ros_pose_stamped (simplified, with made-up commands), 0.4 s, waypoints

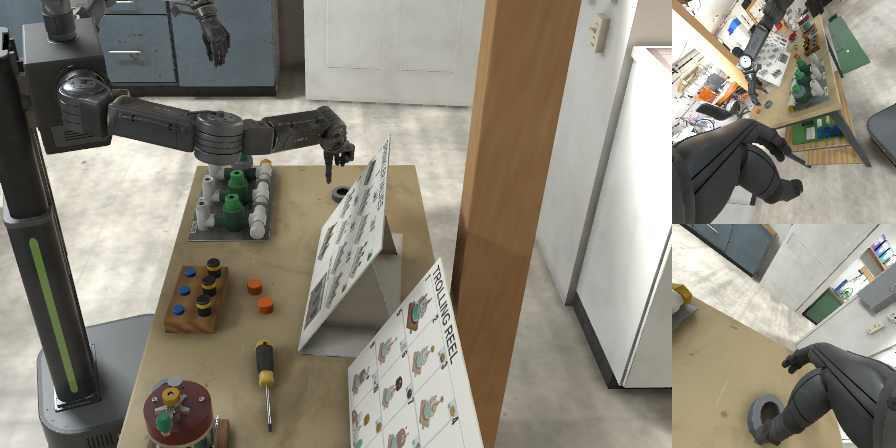R 628 -216 73, 0 2 -100, 63 78 1, 76, tips 12 -5 104, 20 84 105, 5 83 105, -8 34 56, -18 33 50. L 443 281 203, 1 0 -100, -26 97 0, 31, tips 13 -17 105, 20 -61 105, 6 -61 105, -9 -34 55, -18 -32 50. Base. Camera 80 -1704 995, 29 77 -56, 94 -34 1
right_pose: {position: {x: 0.6280, y: -0.2157, z: 0.0731}, orientation: {x: -0.332, y: -0.943, z: -0.007, w: 0.004}}
right_gripper: {position: 0.0759}
right_thumb: {thumb_x: 0.0121, thumb_y: -0.0049, thumb_z: 0.1040}
right_index: {index_x: 0.0197, index_y: 0.0839, index_z: 0.1053}
right_middle: {middle_x: 0.0054, middle_y: 0.0833, middle_z: 0.1050}
right_ring: {ring_x: -0.0083, ring_y: 0.0337, ring_z: 0.0557}
right_little: {little_x: -0.0178, little_y: 0.0330, little_z: 0.0500}
left_pose: {position: {x: 0.4431, y: 0.2807, z: 0.2030}, orientation: {x: -0.130, y: 0.991, z: 0.000, w: 0.003}}
left_gripper: {position: 0.0315}
left_thumb: {thumb_x: 0.0126, thumb_y: -0.0172, thumb_z: 0.1045}
left_index: {index_x: 0.0198, index_y: -0.0614, index_z: 0.1052}
left_middle: {middle_x: 0.0055, middle_y: -0.0611, middle_z: 0.1055}
left_ring: {ring_x: -0.0086, ring_y: -0.0341, ring_z: 0.0553}
left_little: {little_x: -0.0180, little_y: -0.0324, little_z: 0.0502}
base: {forward: 0.0000, left: 0.0000, turn_left: 0.000}

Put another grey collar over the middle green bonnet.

right_pose: {position: {x: 0.6493, y: -0.2311, z: 0.0450}, orientation: {x: -0.355, y: -0.935, z: -0.006, w: -0.002}}
right_gripper: {position: 0.0756}
right_thumb: {thumb_x: 0.0121, thumb_y: -0.0044, thumb_z: 0.1040}
right_index: {index_x: 0.0198, index_y: 0.0830, index_z: 0.1052}
right_middle: {middle_x: 0.0053, middle_y: 0.0835, middle_z: 0.1050}
right_ring: {ring_x: -0.0083, ring_y: 0.0338, ring_z: 0.0549}
right_little: {little_x: -0.0176, little_y: 0.0330, little_z: 0.0497}
left_pose: {position: {x: 0.4428, y: 0.2809, z: 0.2030}, orientation: {x: -0.130, y: 0.991, z: 0.000, w: 0.003}}
left_thumb: {thumb_x: 0.0126, thumb_y: -0.0170, thumb_z: 0.1049}
left_index: {index_x: 0.0198, index_y: -0.0608, index_z: 0.1052}
left_middle: {middle_x: 0.0055, middle_y: -0.0612, middle_z: 0.1052}
left_ring: {ring_x: -0.0086, ring_y: -0.0342, ring_z: 0.0546}
left_little: {little_x: -0.0178, little_y: -0.0324, little_z: 0.0503}
